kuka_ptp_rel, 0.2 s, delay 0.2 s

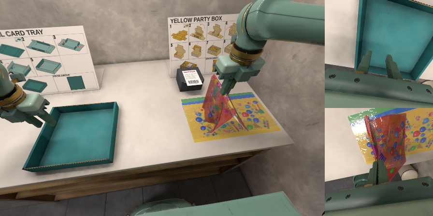R joints 116 57 -101 117 133 -109 93, 447 -261 979, -1 -1 -100, 0 -100 1, 2. L joints 87 70 -79 113 120 -109 76, 450 356 906, 0 0 -100, -2 -100 0, 35. Torso joints 267. Base. Head -8 53. Camera 170 -10 1294, 60 -8 -80, -14 -99 0

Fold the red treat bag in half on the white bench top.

R: PTP_REL {A1 -0.94, A2 -8.30, A3 -0.17, A4 -2.09, A5 -1.31, A6 2.75, A7 4.71}
R: GRIP(2.6)
L: PTP_REL {A1 0.02, A2 0.01, A3 0.00, A4 0.05, A5 0.01, A6 -0.01, A7 0.05}
